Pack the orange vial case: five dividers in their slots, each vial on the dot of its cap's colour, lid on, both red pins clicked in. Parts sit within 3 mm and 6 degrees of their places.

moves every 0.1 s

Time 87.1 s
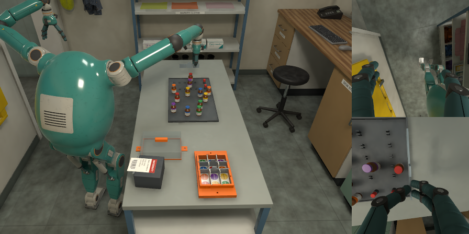C537 R533699657500600508499492600000t500493645i512508646m488508646e498635586 L305661675500600501597500475126t500575645i512426647m488426647e250628630

hold
hold
B499500500
B492498500
R500500500 B480495500
B467491500
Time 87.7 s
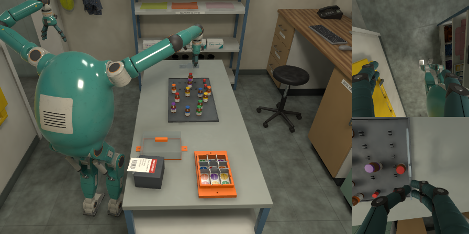C537 R533699655500600507499493600000t500493645i512508646m488508646e498635583 L305661674500600500597500475126t500575645i512426647m488426647e250628626

B455487500
B446485500
B442484500
B441484501
B443485501
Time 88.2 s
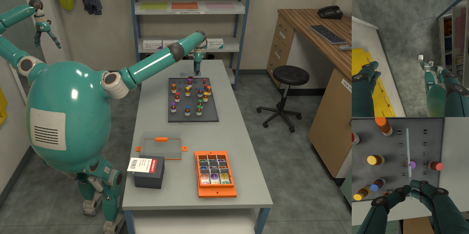C537 R534699627500600508499492600000t500493645i512508646m488508646e498635553 L306661645500600501597500475126t500575645i512426647m488426647e251628597

B450487500
B460489500
B472492500
B486496500
hold
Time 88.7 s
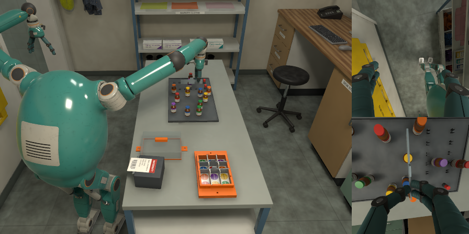C537 R535699603500600508499492600000t500493645i512508646m488508646e499635533 L306661621500600501597500476126t500575645i512426647m488426647e251628577

hold
hold
hold
hold
hold
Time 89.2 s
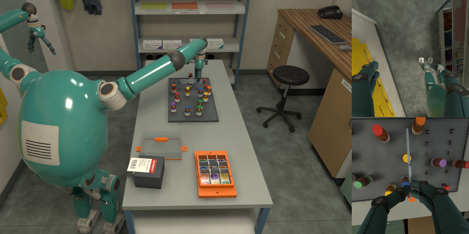C537 R534699604500600508499492600000t500493645i512508646m488508646e499635534 L306661622500600501597500476126t500575645i512426647m488426647e251628577

hold
hold
hold
R501500488
R503500474
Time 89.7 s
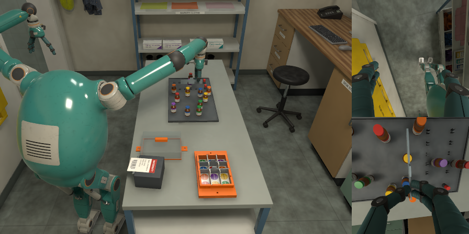C537 R534699602500600508499492600000t500493645i512508646m488508646e500635532 L306661622500600501597500476126t500575645i512426647m488426647e251628577

R505499459
R506499451500500501500
R506500447
R506500446
R505500446499500501500
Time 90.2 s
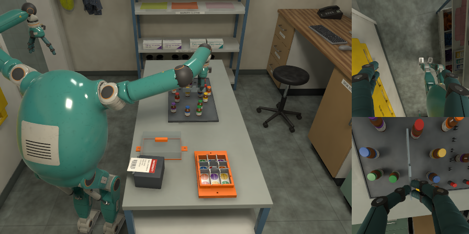C537 R537699577500600508499492600000t500493645i512508646m488508646e507642504 L306661622500600501597500476126t500575645i512426647m488426647e251628577

R505500446e503529452
R506500446e498527454
R506500445500500501500e495525457
R506501445e492522460
R506500446499500501500
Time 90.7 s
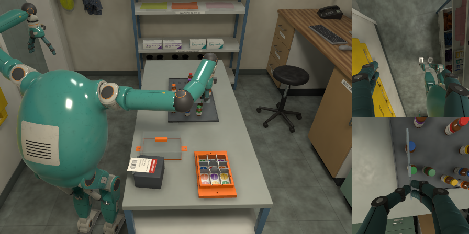C537 R540699548498600509499491600000t500493645i512508646m488508646e506656479 L306661622500600501597500476126t500575645i512426647m488426647e251628577

R506501446499500501500e487511465
R505500447e485505466
R506500447499500501500e483505467
R506500446e482505469
R506501446e480496470
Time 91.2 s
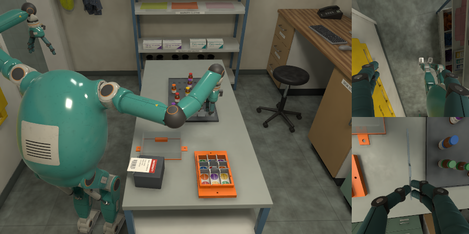C537 R543699522497600508500492600000t500493645i512508646m488508646e497661460 L306661622500600501597500476126t500575645i512426647m488426647e251628577

R505500447499500501500e480494473
R505499447e481498476
R506500447500500501500e482502479
R506501446e484501482
R506501446
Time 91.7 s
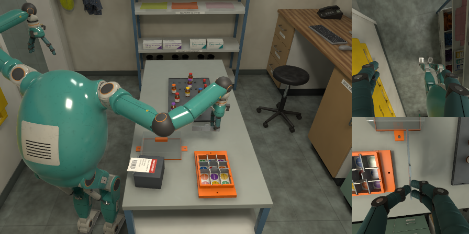C537 R546699492495600508500492600000t500493645i512508646m488508646e487660448 L306661622500600501597500476126t500575645i512426647m488426647e251628577

R506500446
R505500447499500501500
R505500447
R506500447
R506501446
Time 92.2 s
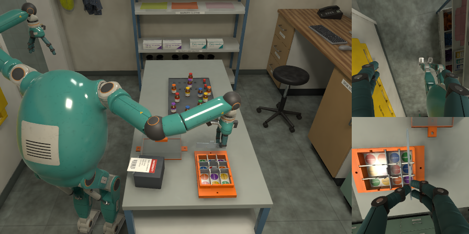C537 R549699460494600507500493600000t500493645i512508646m488508646e482659442 L306661622500600501597500476126t500575645i512426647m488426647e251628577

R506503447500499501500
R506511451
R505520459499500500500
R503526474
R501525490
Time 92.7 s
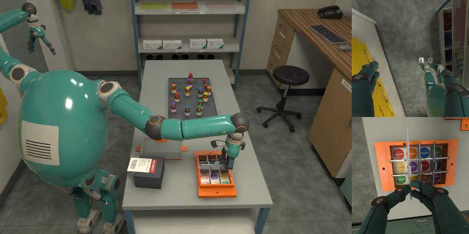C537 R551705438493599507500493600000t500493645i512508646m488508646e483660443 L306661622500600501597500476126t500575645i512426647m488426647e251628577

R501516499
hold
R500500501
hold
hold
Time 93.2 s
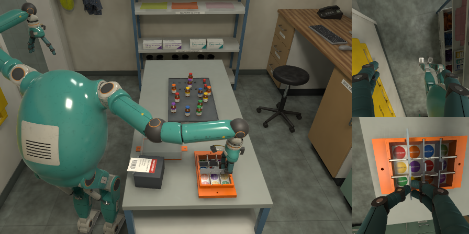C537 R551710437493600507499493600000t500493645i512508646m488508646e482662443 L306661622500600501597500476126t500575645i512426647m488426647e251628577

R500502500
R499504500501500501500
R499505500
R500505500
R500506500
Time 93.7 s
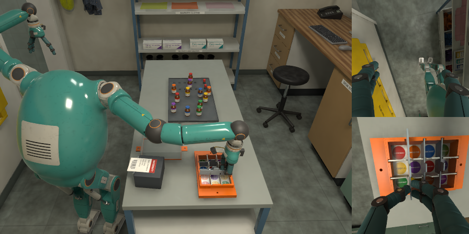C537 R551712437492599508499492600000t500493645i512508646m488508646e483663443 L306661622500600501597500476126t500575645i512426647m488426647e251628577

R501506500
R502504500
R503503500
R502503500
R501504500
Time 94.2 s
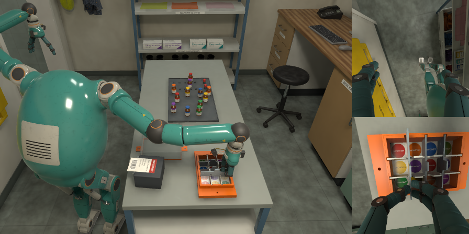C537 R552714437492599508500492600000t500493645i512508646m488508646e483665444 L306661622500600501597500476126t500575645i512426647m488426647e251628577

R499504500500499498500
R498504500500499495500
R498504500500500495500
R498505500500501496500
R499506500
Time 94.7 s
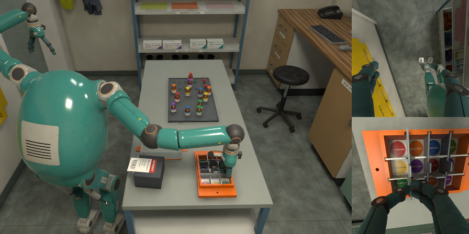C537 R551717437499600507499493600000t500493645i512508646m488508646e479667440 L306661622500600501597500476126t500575645i512426647m488426647e251628577

R499506500
R500506500
R500506500
R500506500
R500505500
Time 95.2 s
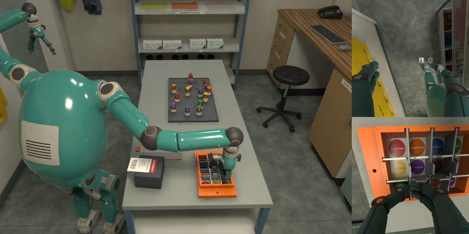C537 R551720437499600508499492600000t500493645i512508646m488508646e478669440 L306661622500600501597500476126t500575645i512426647m488426647e251628577

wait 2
R499501500t500510495
Rt500504498i500496499m500496499
Rt500499500i500501500m500501500
Rt500498500i500502500m500502500
Rt500498500i500503500m500503500
